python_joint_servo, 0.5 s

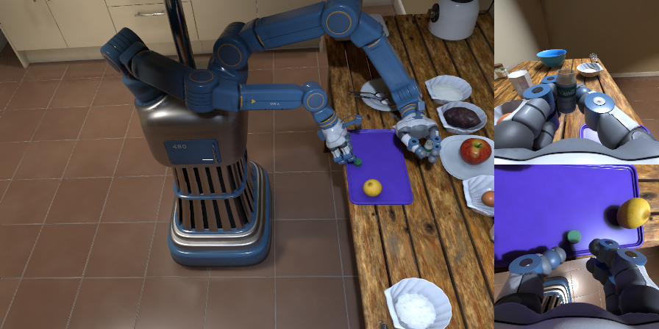R joints -45 104 65 51 -101 55 113, 278 506 58, 21 49 -85, 97 -19 13, 28, tips 0 -26 116, 15 24 117, -15 25 118. L joints 74 42 -1 82 -82 -75 125, 383 680 168, 100 1 -6, 1 -100 0, 5, tips 0 3 116, 12 -24 124, -16 -24 124. Torso joints 109. Camera 1139 318 1035, -64 -9 -76, -4 100 -9
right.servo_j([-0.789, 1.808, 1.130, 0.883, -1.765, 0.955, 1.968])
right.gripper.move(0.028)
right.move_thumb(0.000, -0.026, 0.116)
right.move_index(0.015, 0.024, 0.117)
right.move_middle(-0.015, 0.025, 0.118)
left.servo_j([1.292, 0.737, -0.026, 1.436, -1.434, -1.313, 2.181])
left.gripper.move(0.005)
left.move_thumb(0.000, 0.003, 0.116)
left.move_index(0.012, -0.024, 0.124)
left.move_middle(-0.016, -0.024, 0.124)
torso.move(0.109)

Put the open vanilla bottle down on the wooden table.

right.servo_j([-0.465, 1.550, 1.086, 1.539, -1.882, 1.097, 2.396])
right.move_index(0.015, 0.025, 0.117)
left.servo_j([1.196, 0.638, 0.049, 1.722, -1.032, -1.108, 1.854])
left.gripper.move(0.000)
left.move_thumb(0.000, -0.027, 0.081)
left.move_index(0.008, 0.001, 0.113)
left.move_middle(-0.007, 0.012, 0.103)
torso.move(0.106)
